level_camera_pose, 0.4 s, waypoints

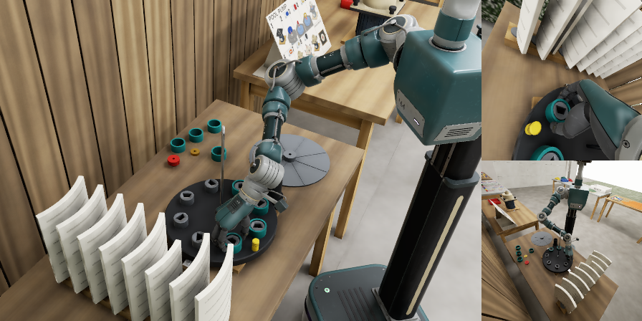R 20 1037 888, 0 100 -1, -86 0 -52, 44, tips 15 15 124, 24 74 126, 6 74 125, -10 42 56, -22 42 51. Base. Camera 1801, 3 64 76, 100 -4 0
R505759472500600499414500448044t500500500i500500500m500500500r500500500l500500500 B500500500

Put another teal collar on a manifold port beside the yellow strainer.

R505760472500600499414500448045t500499500i500501500m500501500r500499500
